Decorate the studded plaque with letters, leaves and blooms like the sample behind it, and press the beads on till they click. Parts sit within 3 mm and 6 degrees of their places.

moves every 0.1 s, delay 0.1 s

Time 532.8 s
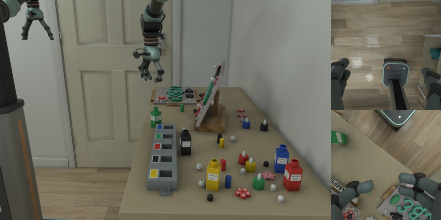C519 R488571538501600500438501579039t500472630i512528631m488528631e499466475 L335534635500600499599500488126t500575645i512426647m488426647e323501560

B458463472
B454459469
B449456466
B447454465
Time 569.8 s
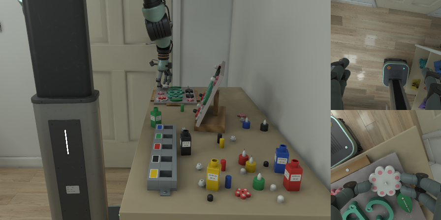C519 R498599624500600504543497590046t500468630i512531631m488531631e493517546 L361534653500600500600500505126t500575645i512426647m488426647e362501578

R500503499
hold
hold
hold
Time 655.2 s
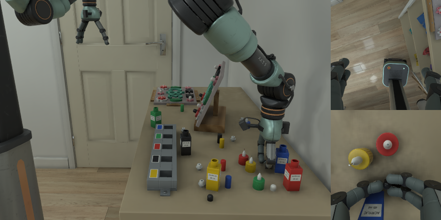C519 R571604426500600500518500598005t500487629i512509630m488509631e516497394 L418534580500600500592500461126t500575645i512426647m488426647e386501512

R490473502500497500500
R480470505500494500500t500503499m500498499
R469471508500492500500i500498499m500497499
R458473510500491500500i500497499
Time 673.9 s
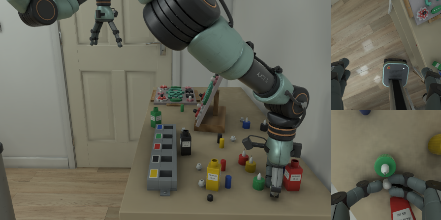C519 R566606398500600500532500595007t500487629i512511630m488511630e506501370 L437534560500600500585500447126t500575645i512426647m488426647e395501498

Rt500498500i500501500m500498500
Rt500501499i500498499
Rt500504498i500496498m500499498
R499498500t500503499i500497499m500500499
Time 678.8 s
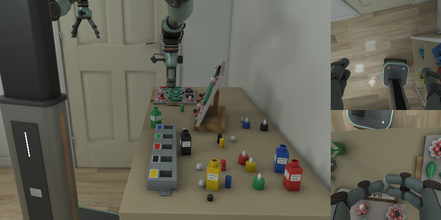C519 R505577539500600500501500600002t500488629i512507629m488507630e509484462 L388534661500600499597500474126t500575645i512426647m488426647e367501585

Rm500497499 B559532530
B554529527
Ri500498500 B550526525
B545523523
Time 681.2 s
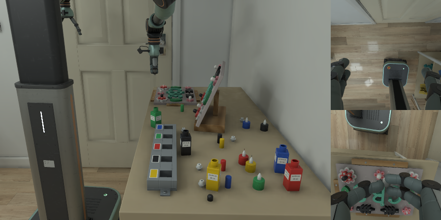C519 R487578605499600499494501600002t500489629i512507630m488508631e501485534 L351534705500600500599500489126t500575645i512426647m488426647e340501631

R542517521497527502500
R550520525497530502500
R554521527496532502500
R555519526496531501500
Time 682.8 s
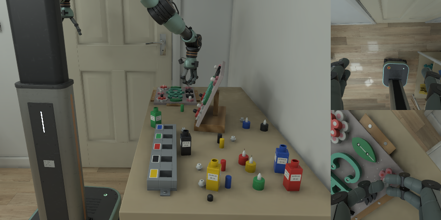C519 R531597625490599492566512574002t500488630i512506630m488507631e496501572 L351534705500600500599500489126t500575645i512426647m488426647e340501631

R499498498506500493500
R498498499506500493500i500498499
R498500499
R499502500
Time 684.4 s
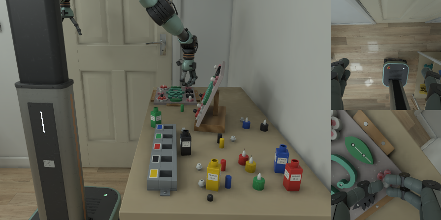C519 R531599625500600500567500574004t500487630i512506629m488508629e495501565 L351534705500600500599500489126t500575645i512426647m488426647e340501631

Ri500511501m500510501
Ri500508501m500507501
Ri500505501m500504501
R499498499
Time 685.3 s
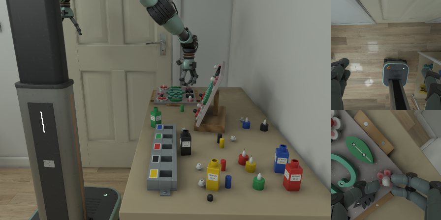C519 R531598625500600500567500574017t500482630i512516630m488516631e496501565 L351534705500600500599500489126t500575645i512426647m488426647e340501631

R504493506
R505496507
R505498506
R502501503
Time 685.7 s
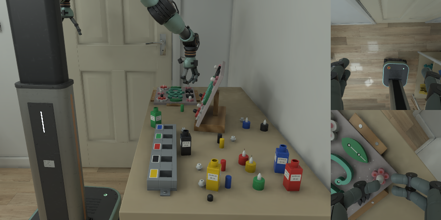C519 R533596628500600500567500574017t500482630i512516630m488516631e496500567 L351534705500600500599500489126t500575645i512426647m488426647e340501631

R501504501
R499507500
R499508499
R499511499
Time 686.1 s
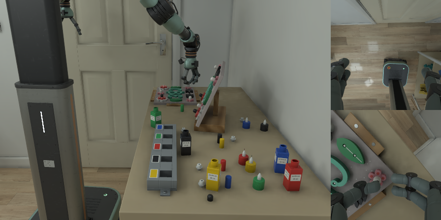C519 R534597628500600500567501574016t500484627i512516630m488516631e495501570 L350534705500600500599500489126t500575645i512426647m488426647e340501631

R500514499
R501515500t500498504
R501514500t500497507
R502512500
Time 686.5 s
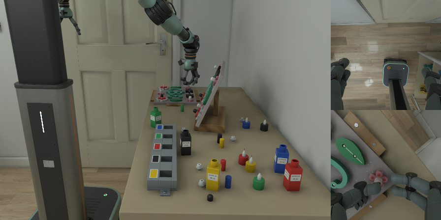C519 R533599628500600499567501575015t500484623i512516630m488516631e495502572 L350534705500600500599500489126t500575645i512426647m488426647e340501631

R502507500t500496510
R502501501t500495511
R501495500t500495511
R500491499t500495509
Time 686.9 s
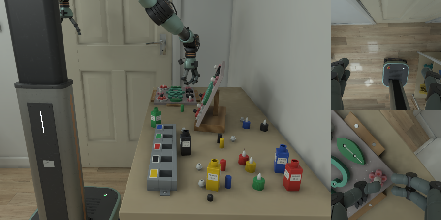C519 R534597629500600499567501575017t500482630i512516630m488516631e496501570 L350534705500600500599500489126t500575645i512426647m488426647e340501631

R499493498
Rt500497502
Rt500499500
R498498498t500499499
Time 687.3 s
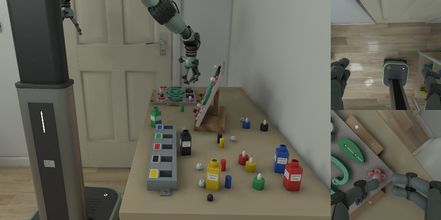C519 R534596629500600499567501574019t500480635i512516630m488516631e497500568 L351534705500600500599500490126t500575645i512426647m488426647e340501631

Rt500501497
Rt500502495
R500499500t500503496
R500499500
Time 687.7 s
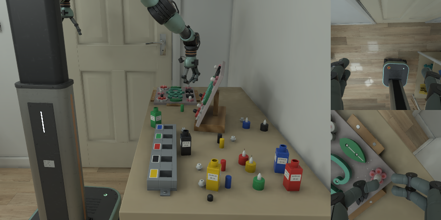C519 R534595628500600500567500574018t500481631i512516630m488516631e497500568 L351534705500600500599500489126t500575645i512426647m488426647e340501631

Rt500501499
hold
hold
R499495499t500499500i500501500m500501500
R499489499
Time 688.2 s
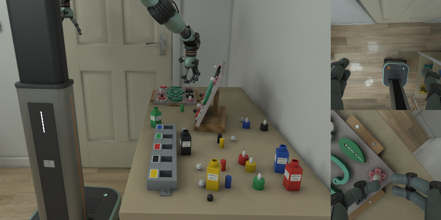C519 R534595629500600500567500574017t500483630i512516630m488516631e497500568 L351534705500600500599500489126t500575645i512426647m488426647e340501631

R500479499
R501469499
R504457500500498500500
R508449501500497500500
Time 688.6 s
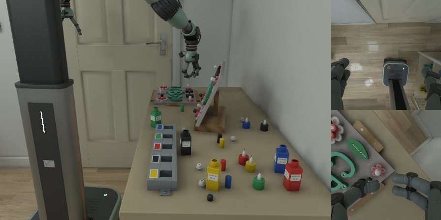C519 R535586629500600500567500575019t500482630i512517630m488517631e500497564 L351534705500600500599500489126t500575645i512426647m488426647e340501631

R513444502500496500500
R518443504500495500500
R523447506500495500500
R525450508500495500500
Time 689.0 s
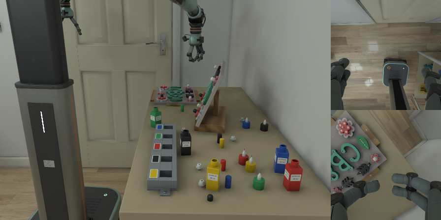C519 R543561631501600500561500579019t500482630i512517630m488517631e514477560 L351534705500600500599500489126t500575645i512426647m488426647e340501631

R523459507500495501500
R520467507500495500500
R512479504500496500500
R508486502
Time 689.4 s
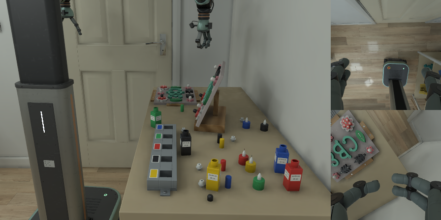C519 R551549634500600500556500583019t500482630i512517630m488517631e518470563 L351534705500600500599500489126t500575645i512426647m488426647e340501631

R503493500500499500500
hold
hold
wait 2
R498498498
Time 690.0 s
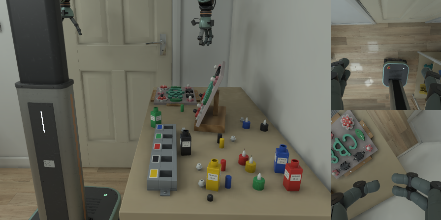C519 R552546634500600500555500584019t500482630i512517630m488517631e518470564 L351534705500600500599500489126t500575645i512426647m488426647e340501631

R497498497
hold
hold
hold
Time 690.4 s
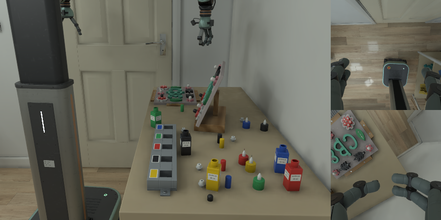C519 R552546634500600500555500584019t500482630i512517630m488517631e518469564 L351534705500600500599500489126t500575645i512426647m488426647e340501631

hold
B496498495
B488494486
B477490475
B467486464
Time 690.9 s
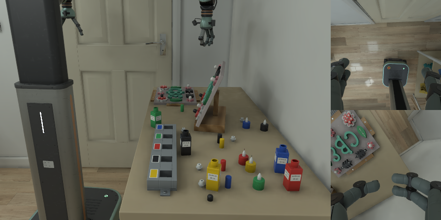C519 R554546628500600499557501582019t500482630i512517630m488517631e519469560 L355535704500600499599500487126t500575645i512426647m488426647e342501630

B459483455
B452480446
B445478439
B440477433
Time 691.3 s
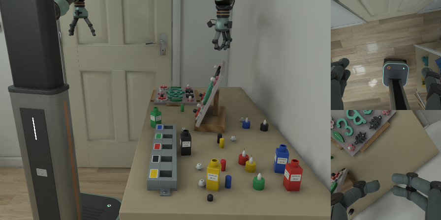C519 R568546584500600499568501574019t500482630i512517630m488517631e523468526 L381534687500600500596500473126t500575645i512426647m488426647e356502617

B438476430
B435475426
B433474425
B432474424
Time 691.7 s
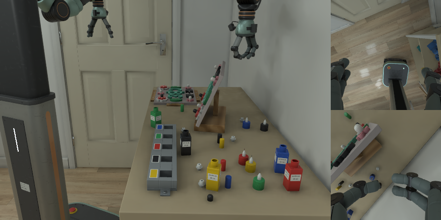C519 R576546519500600499581500558019t500482630i512517630m488517631e520468472 L414534657500600500589500454126t500575645i512426647m488426647e374501595

B434475427
B438476431
B444478437
B450480444
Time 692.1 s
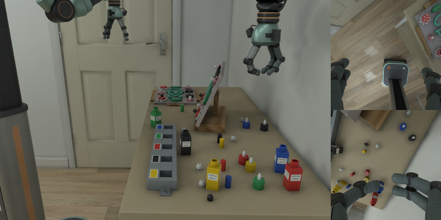C519 R568546443500600500592500538019t500482630i512517630m488517631e501468405 L442533615499600500576501435126t500575645i512426647m488426647e391501561

B457483451
B465485460
B474489470
B482492479
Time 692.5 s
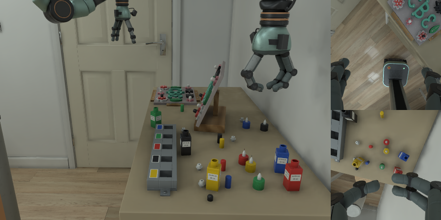C519 R558546409500600500596500528019t500482630i512517630m488517631e489469381 L452534594500600500569500427126t500575645i512426647m488426647e395501547

B491496490
hold
hold
hold
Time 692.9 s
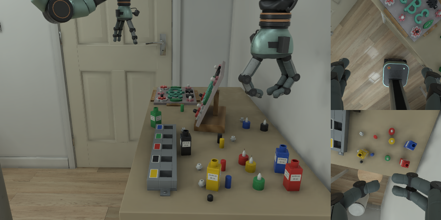C519 R556546401500600500597500525019t500482630i512517630m488517631e484469372 L455534589500600500567500425126t500575645i512426647m488426647e397501541

hold
hold
hold
hold
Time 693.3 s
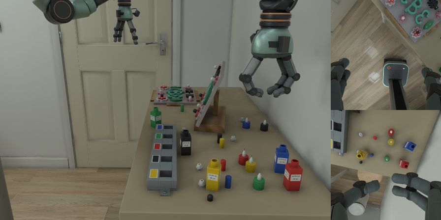C519 R556546401500600500597500525019t500482630i512517630m488517631e484469372 L455534589500600500567500425126t500575645i512426647m488426647e397501541

hold
hold
hold
R495502498500501500500
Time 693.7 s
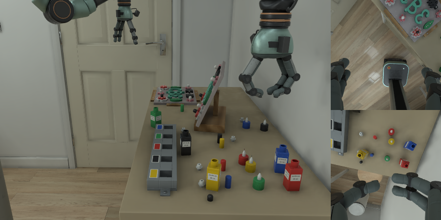C519 R556546401500600500597500525019t500482630i512517630m488517631e484469372 L455534589500600500567500425126t500575645i512426647m488426647e397501541

R491508495500502500500
R484517492500503500500
R478526490500504500500 L498499499
R471535487500505500500
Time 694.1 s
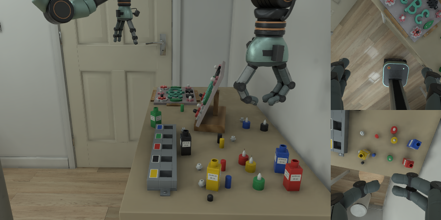C519 R552552399499600500598501522019t500482630i512517630m488517631e483468370 L455534589500600500567500425126t500575645i512426647m488426647e397501541

R465542485500506499500
R461544484500506499500
R459545483500506500500
R462540485500507500500
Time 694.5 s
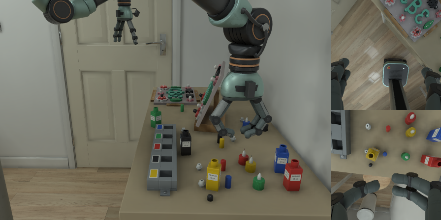C519 R538570393500600499599500514019t500482630i512517630m488517631e477468365 L455534589500600500567500425126t500575645i512426647m488426647e397501541

R467535489500507500500
R476534494500505500500
R484538497
R492537500
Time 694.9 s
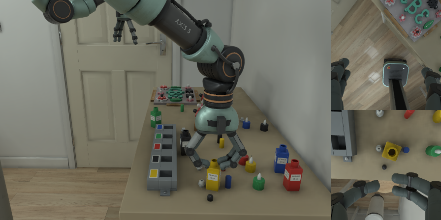C519 R526586389500600500600500506019t500482630i512517630m488517631e468477364 L455534588500600500567500425126t500575645i512426647m488426647e397501541

R496535500
R498525500
R498515500
R499506500
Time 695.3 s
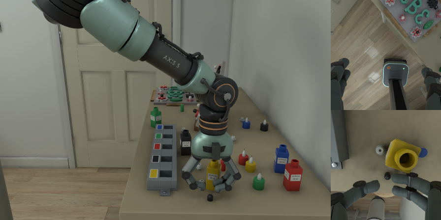C519 R525599389499600500600501506019t500482630i512517630m488517631e463492372 L455534589500600500567500425126t500575645i512426647m488426647e397501541

hold
hold
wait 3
R500498500
hold
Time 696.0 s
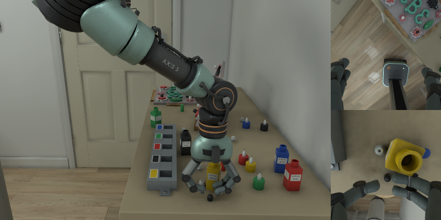C519 R525600389500600499600500506019t500482630i512517630m488517631e463494374 L455534589500600500567500425126t500575645i512426647m488426647e397501541

hold
hold
R499503500
R499507500501501499500
R498510500
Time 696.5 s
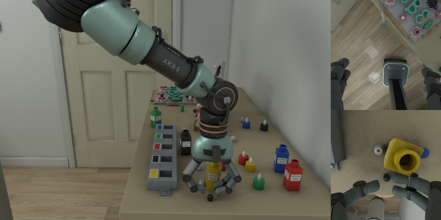C519 R525601389500600500600500506019t500482630i512517630m488517631e463495375 L455534588500600500567500425126t500575645i512426647m488426647e397501541

R498510500500500500500
R498508501
R499505500
hold
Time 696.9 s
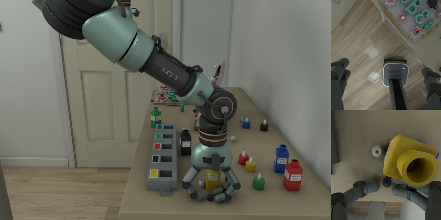C519 R525605389500600500600500505019t500482630i512517630m488517631e463497378 L455534589500600500567500425126t500575645i512426647m488426647e397501541

hold
R498499500
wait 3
Rt500505500i500495500m500495500
hold
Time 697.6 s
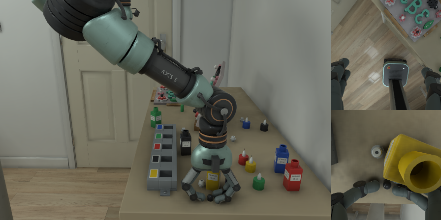C519 R525606389500600500600500505019t500482630i512517630m488517631e463498379 L455534589500600500567500425126t500575645i512426647m488426647e397501541

Rt500505500m500495500
Rt500504500i500495500m500495500
Ri500495500m500495500
Rt500503500i500495500m500495500
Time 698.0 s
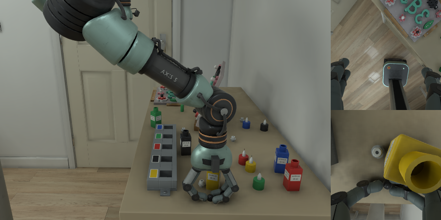C519 R525606389500600500600500505008t500487629i512512630m488512631e463498379 L455534589500600500567500425126t500575645i512426647m488426647e397501541

Rt500499500i500500499m500500499
Rt500501498i500500499m500499499
Rt500503497i500498498m500498498
Rt500503498i500498499m500498499
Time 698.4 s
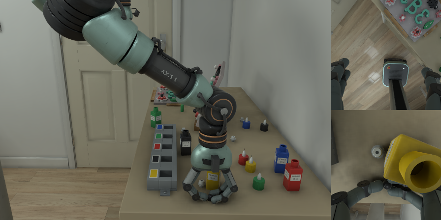C519 R525606389500600500600500505006t500487629i512510630m488510630e463498379 L455534589500600500567500425126t500575645i512426647m488426647e397501541

R499496500t500503499i500497499m500497499
R499492500
R499484500
R499474500
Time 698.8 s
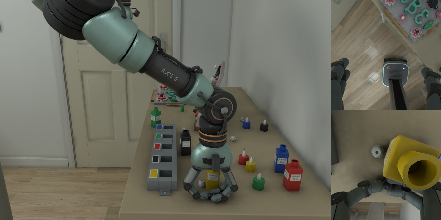C519 R525604389500600500600500505004t500488629i512510630m488509630e463497378 L455534589500600500567500425126t500575645i512426647m488426647e397501541

R499462501
R498451504i500497499
R496448510501498500500
R493456516501495500500
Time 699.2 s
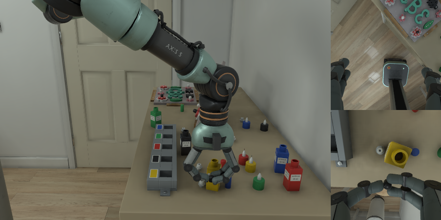C519 R525590389500600500600500505004t500488629i512509630m488509630e465484367 L455534588500600500567500425126t500575645i512426647m488426647e397501541

R489467523500490500500
R484478529500486500500
R476485535500481501500
R466488540500477501500
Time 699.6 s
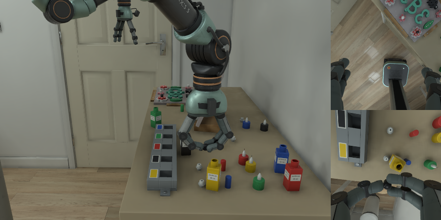C519 R522576398501600500598499518004t500488629i512509630m488509630e473466361 L455534589500600500567500425126t500575645i512426647m488426647e397501541

R461488539500475500500
R464489531501478500500
R471491523501482500500
R481494514500487500500
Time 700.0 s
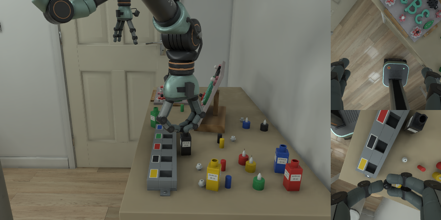C519 R508572413500600500587500549004t500488629i512509630m488509630e472466361 L455534589500600500567500425126t500575645i512426647m488426647e397501541

R490496507500492500500
hold
hold
hold
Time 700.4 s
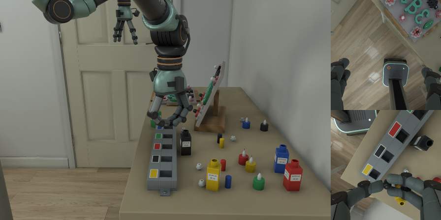C519 R503570418500600500580500560004t500488629i512509630m488509630e470467360 L455534589500600500567500425126t500575645i512426647m488426647e397501541

hold
B501501502
B505503509
B510507520
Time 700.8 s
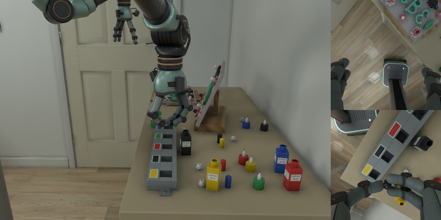C519 R503570418500600500580500560004t500488629i512509630m488509630e470467360 L454534589500600500567500426126t500575645i512426647m488426647e397501541

B516511531
B521516541
B527520551
B530523560
